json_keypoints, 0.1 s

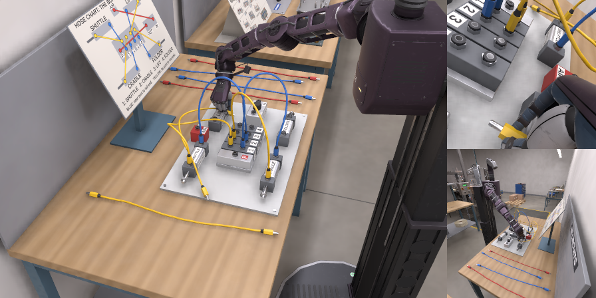R 458 -385 918, -20 -7 -98, 38 91 -14, 3, tips 15 26 105, 13 47 106, 5 37 55, -8 35 49, -18 35 44. Base. Camera 392 937 1839, 5 -77 -64, -100 -6 -1
{"arm": {"points": [481.3, -377.0, 1035.2, 453.2, -395.9, 919.5, 461.9, -374.8, 916.3], "thumb": [15.2, 26.4, 104.6], "index": [13.4, 47.2, 105.8], "middle": [5.4, 37.0, 54.9], "ring": [-8.2, 35.0, 48.9], "little": [-18.4, 34.5, 44.1]}, "base": [0.0, 0.0, 0.000]}

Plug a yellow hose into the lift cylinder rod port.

{"arm": {"points": [476.1, -379.3, 1056.7, 453.0, -396.6, 939.8, 460.6, -378.2, 937.3], "thumb": [16.2, 47.5, 96.5], "index": [17.4, 26.7, 95.8], "middle": [5.4, 37.0, 53.5], "ring": [-8.2, 36.2, 47.3], "little": [-18.2, 34.6, 44.0]}, "base": [0.2, 0.1, 0.000]}
